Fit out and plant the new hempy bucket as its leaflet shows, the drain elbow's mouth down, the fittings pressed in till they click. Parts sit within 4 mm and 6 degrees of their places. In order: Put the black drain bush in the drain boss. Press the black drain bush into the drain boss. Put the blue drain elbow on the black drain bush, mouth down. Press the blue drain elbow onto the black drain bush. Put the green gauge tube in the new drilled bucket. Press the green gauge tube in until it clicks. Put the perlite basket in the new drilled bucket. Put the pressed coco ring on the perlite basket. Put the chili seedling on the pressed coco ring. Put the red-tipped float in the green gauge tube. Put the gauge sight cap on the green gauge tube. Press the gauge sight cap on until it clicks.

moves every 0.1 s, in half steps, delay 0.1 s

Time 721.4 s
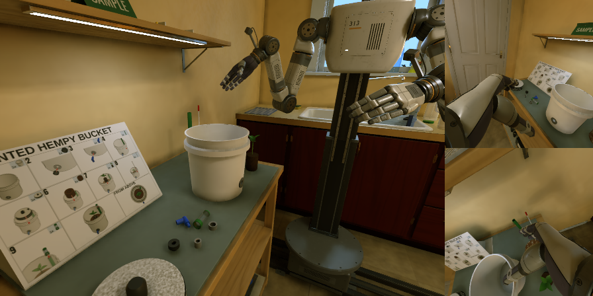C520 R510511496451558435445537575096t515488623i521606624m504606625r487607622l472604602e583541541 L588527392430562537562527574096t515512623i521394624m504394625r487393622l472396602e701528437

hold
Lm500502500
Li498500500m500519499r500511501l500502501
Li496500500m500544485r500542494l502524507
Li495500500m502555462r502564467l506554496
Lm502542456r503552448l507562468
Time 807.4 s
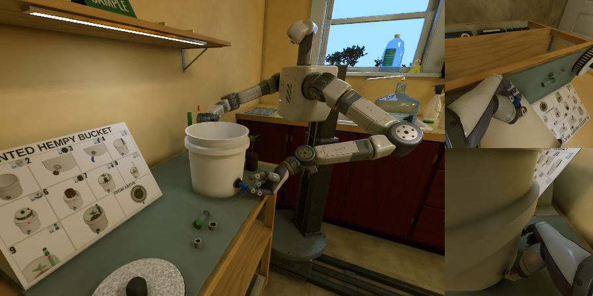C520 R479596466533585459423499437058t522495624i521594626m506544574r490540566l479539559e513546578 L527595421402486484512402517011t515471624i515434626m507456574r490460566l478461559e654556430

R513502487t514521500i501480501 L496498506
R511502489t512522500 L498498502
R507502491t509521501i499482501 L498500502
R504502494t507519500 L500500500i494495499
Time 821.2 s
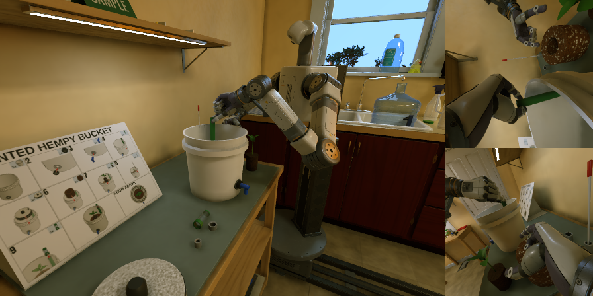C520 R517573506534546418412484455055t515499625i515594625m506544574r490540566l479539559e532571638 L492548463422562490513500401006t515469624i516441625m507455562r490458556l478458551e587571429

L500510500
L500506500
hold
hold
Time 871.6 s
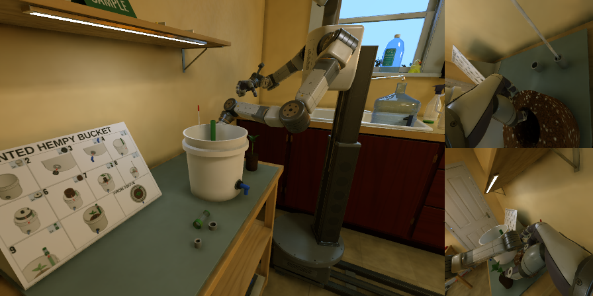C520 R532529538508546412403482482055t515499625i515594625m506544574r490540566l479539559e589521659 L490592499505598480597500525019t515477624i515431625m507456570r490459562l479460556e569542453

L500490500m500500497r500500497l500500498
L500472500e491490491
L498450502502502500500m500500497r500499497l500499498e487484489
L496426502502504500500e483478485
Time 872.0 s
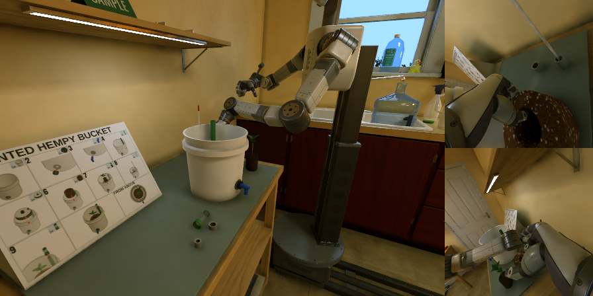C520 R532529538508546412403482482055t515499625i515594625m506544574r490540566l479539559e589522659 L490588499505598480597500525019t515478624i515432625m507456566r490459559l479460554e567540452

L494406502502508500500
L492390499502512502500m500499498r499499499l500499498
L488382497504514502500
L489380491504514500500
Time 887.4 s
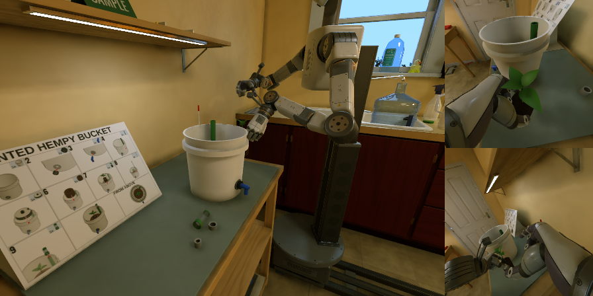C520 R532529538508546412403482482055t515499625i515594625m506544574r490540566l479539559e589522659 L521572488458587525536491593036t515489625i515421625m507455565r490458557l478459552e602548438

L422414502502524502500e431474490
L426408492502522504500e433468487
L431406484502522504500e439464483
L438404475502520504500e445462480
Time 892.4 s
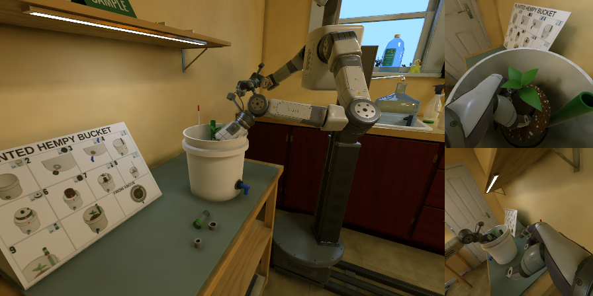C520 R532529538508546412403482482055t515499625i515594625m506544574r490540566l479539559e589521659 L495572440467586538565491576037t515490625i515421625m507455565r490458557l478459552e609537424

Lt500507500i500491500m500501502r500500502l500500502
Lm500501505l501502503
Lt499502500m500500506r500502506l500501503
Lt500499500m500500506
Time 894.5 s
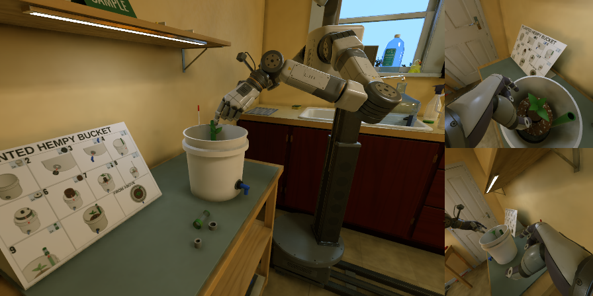C520 R532529538508546412403482482055t515499625i515594625m506544574r490540566l479539559e589522659 L503537432467586538565492576046t515495625i515412625m507456574r490460566l479461559e611522412

hold
hold
hold
hold
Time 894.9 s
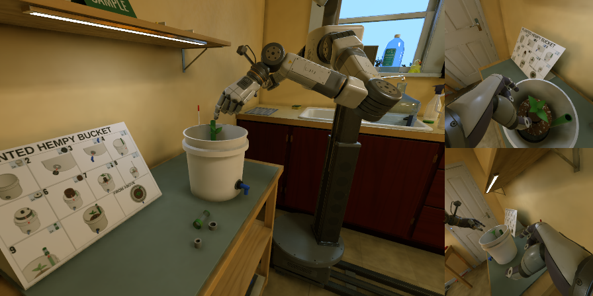C520 R532529538508546412403482482055t515499625i515594625m506544574r490540566l479539559e589522659 L503535432467586538565491576046t515495625i515412625m507456574r490460566l479461559e611521411

L497500508500502500500t499489500i500513500
L494500520502504502500
L487498541505508506500t500490500
L481496563507510509500t500498500
L475496582509514509500t500498500
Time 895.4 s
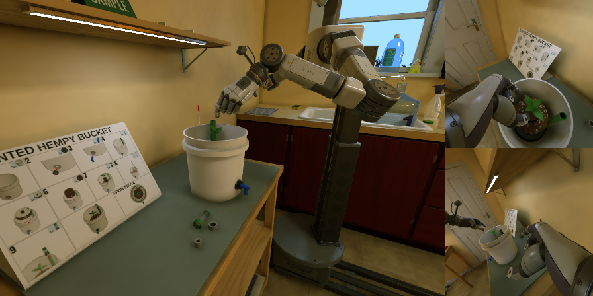C520 R532529538508546412403482482055t515499625i515594625m506544574r490540566l479539559e589522659 L501535438466584542568492573029t515484625i515424625m507456574r490460566l479461559e608522412

L470494594511516511500t500498500
L468494600513518511500i501504500l500499500
L468494602513518511500t500499500i501500500
L468496602511518511500i500499500e451526530
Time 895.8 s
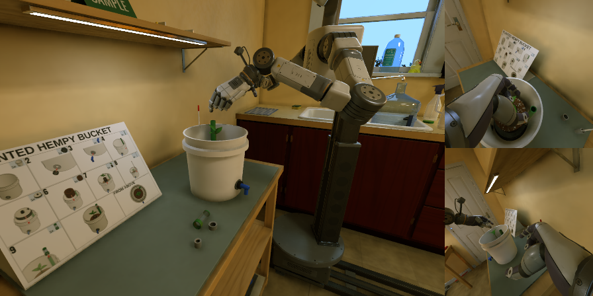C520 R532529538508546412403482482055t515499625i515594625m506544574r490540566l479539559e589522659 L495533458466578552577492564027t515483625i515426625m507456574r490460566l479461559e600527417

L468496602511516511500e451530536
L466498602511516511500e450534544
L465500604511516511500e450536552
L465502604511516511500
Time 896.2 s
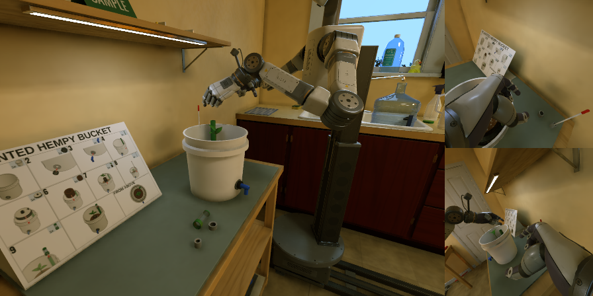C520 R532529538508546412403482482055t515499625i515594625m506544574r490540566l479539559e589521659 L488532479467571562584493554027t515483625i515424625m507456574r490460566l479461559e589533425

L466504602511516511500
L464508601511516511500
L464514599509516511500
L466520592507514509500
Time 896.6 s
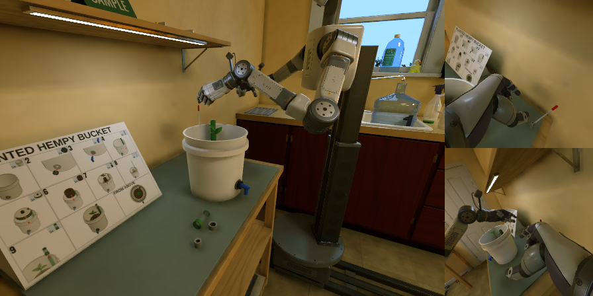C520 R532529538508546412403482482055t515499625i515594625m506544574r490540566l479539559e589521659 L481533501469564570590496543027t515483625i515424625m507456574r490460566l479461559e580540438

L471524586505514508500
L476524570505510506500
L482522553504508504500
L487516531502506504500
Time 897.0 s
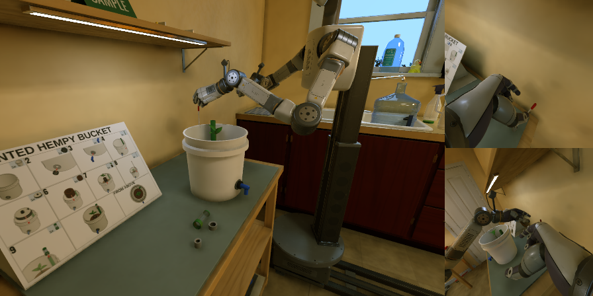C520 R532529539508546412403482482055t515499625i515594625m506544574r490540566l479539559e589521659 L475538517473560575594499535027t515483625i515424625m507456574r490460566l479461559e575544448

L495510518
hold
L500502502
hold
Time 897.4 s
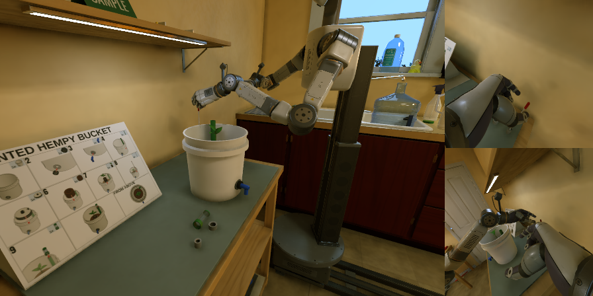C520 R532529538508546412403482482055t515499625i515594625m506544574r490540566l479539559e589521659 L474539521473559576595500533027t515483625i515424625m507456574r490460566l479461559e575544450

hold
L500504504t500494500i500505500
L497508508
L495514516502500500500
L492516521t500494499i500505500
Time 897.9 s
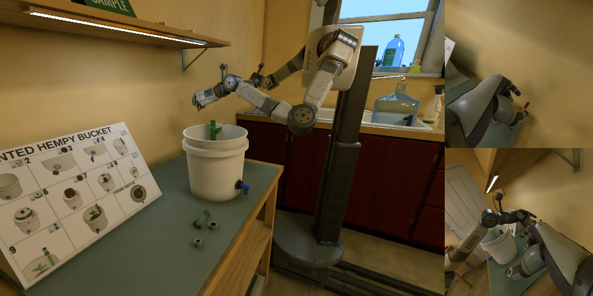C520 R532529538508546412403482482055t515499625i515594625m506544574r490540566l479539559e589521659 L474541522473559576595500533021t515478625i515428625m507456574r490460566l479461559e574545451

L492518523
L492516521t500495500i500505500
L493514515i500505500
L495508510t500497500i500505500
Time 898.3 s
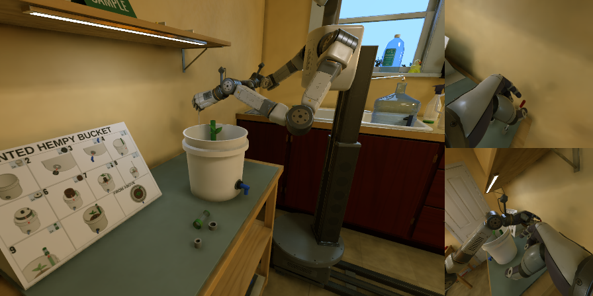C520 R532529539508546412403482482055t515499625i515594625m506544574r490540566l479539559e589521659 L472544526473558577595500533013t515473624i515433625m507456574r490460566l479461559e574546455

Lt500496500i500505500
Lt500496500i500505500
Lt500496500i500505500
Lt500496500i501505500
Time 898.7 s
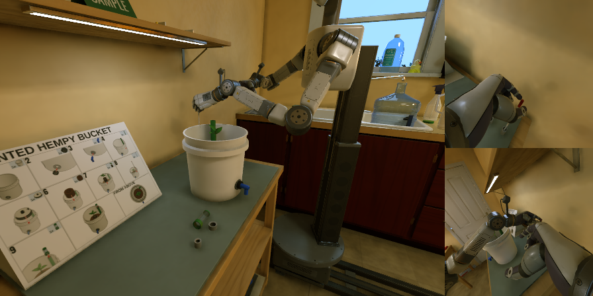C520 R532529538508546412403482482055t515499625i515594625m506544574r490540566l479539559e589521659 L472545527473558577594500533007t515469624i515438625m507456574r490460566l479461559e573547456

Lt500495500i501505500
Li501505500
Lt500495500i500505500
Lt500498499i500503499
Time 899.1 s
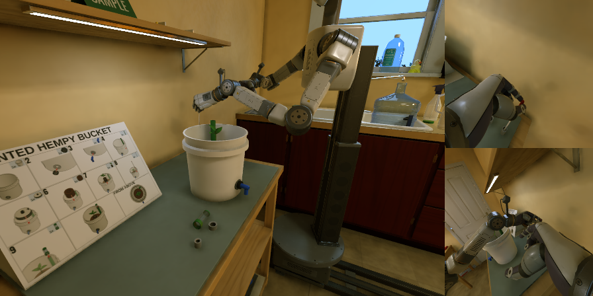C520 R532529538508546412403482482055t515499625i515594625m506544574r490540566l479539559e589521659 L472545527473558577594500533000t515464625i516443626m507456574r490460566l479461559e574547456

Lt501494497i501506497m500500499r500500499l500500499
Lt501489496i502510496m500500497r500500497l500500497
Lt501488496i502511496l501500497
Lm500500497r500500497
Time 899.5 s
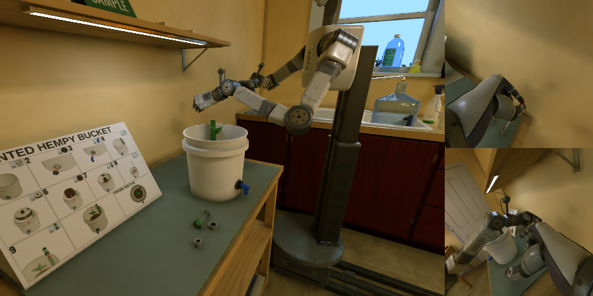C520 R532529538508546412403482482055t515499625i515594625m506544574r490540566l479539559e589521659 L472545527473558577594500533000t515463624i516445625m507456572r490460564l479461557e574547456

Lt501490497m500500497r500500497l501499498
Lm500500497l500500498
Lm500500497r500500497l500500498
L500496502m500500497r500500497l500500498
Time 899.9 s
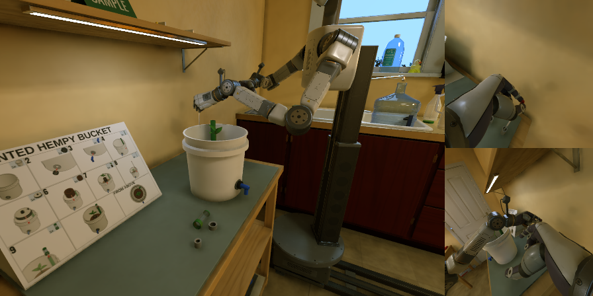C520 R532529538508546412403482482055t515499625i515594625m506544574r490540566l479539559e589521659 L472545527473558577594500533000t515463624i516445625m507456568r491460561l479460555e574547456

L500490502
L500478500m500500497r499499498l500499498
L502462500e484488495
L502448498e479484492
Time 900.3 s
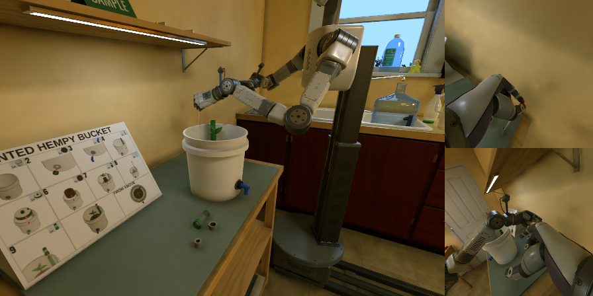C520 R532529538508546412403482482055t515499625i515594625m506544574r490540566l479539559e589521659 L472542527473558577594500533000t515463624i516445625m507456565r490460558l479460552e572545455

L504438496m500499498r500499499l500499499e477482492
L513438487500500502500e487484485
L524440472503502506500
L540442453505504508500r500499499
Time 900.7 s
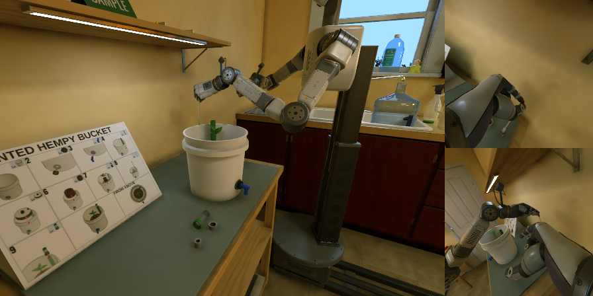C520 R532529539508546412403482482055t515499625i515594625m506544574r490540566l479539559e589522659 L473531526473558577594501533000t515463624i516445625m507455563r490459557l478458551e569543454

L551442438507504511500
L554438428507502511500
L552436424505502508500
L546430424504500504500
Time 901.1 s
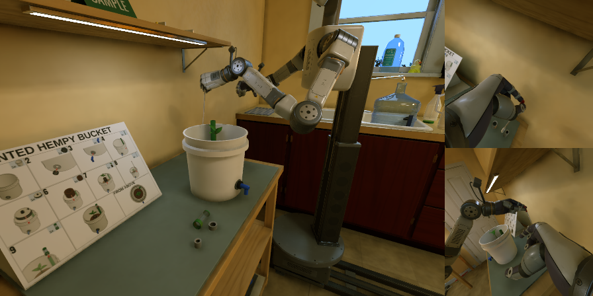C520 R532529538508546412403482482055t515499625i515594625m506544574r490540566l479539559e589521659 L483517513470552580595506531000t515463624i516445625m507455563r490458556l478458551e578539438

L538426425502498502500
L532422426502494498500
L526420426500492496500
L520418427497490494500
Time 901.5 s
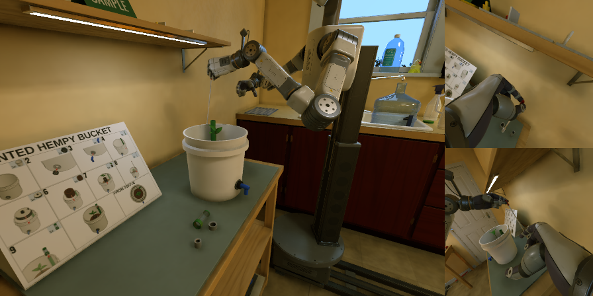C520 R532529538508546412403482482055t515499625i515594625m506544574r490540566l479539559e589522659 L491501497467551580594507534000t515463624i516445625m507455563r490458556l478458551e582530426

L514416425495488492500
L508414424493484487500e484422455
L502420422493480487500
L498430422493478487500
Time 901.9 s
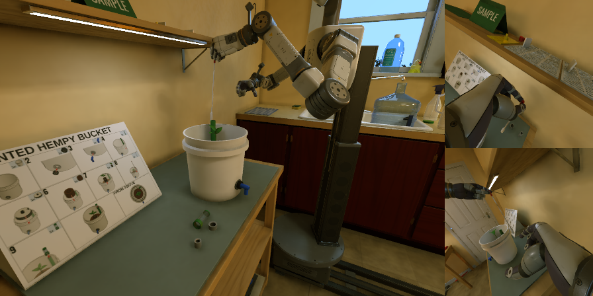C520 R532529538508546412403482482055t515499625i515594625m506544574r490540566l479539559e589521659 L494484482463556574590502543000t515463624i516445625m507455563r490458556l478458551e579515418

L497450419495474490500
L498476428496474496500
L499498442500478500500
L501512460502484502500
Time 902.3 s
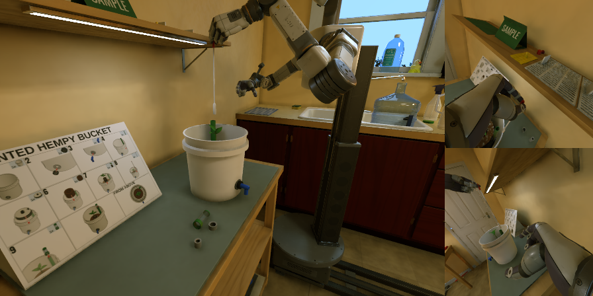C520 R532529538508546412403482482055t515499625i515594625m506544574r490540566l479539559e589521659 L493476466454560565581499558000t515463624i516445625m507455563r490458556l478458551e581508413

L500516478502490504500
L501512492
hold
L500500500
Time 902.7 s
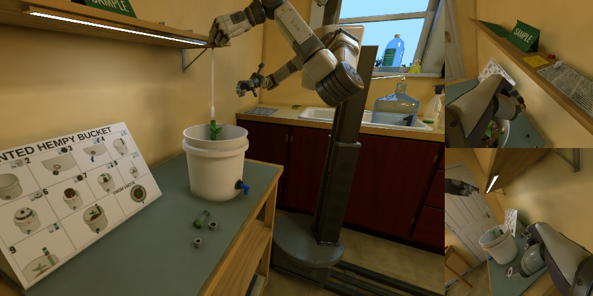C520 R532529538508546412403482482055t515499625i515594625m506544574r490540566l479539559e589521659 L493478461449559563578500563000t515463624i516445625m507455563r490458556l478458551e584511413

hold
hold
L500504500
L500506502
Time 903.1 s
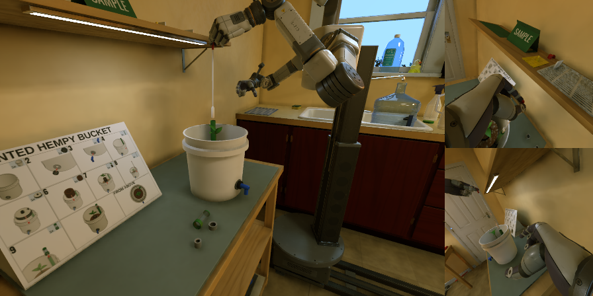C520 R532529538508546412403482482055t515499625i515594625m506544574r490540566l479539559e589521659 L493478461449559563578500563000t515463624i516445625m507455563r490458556l478458551e584511413

L500506502
L500506502
L500512500
L500516500
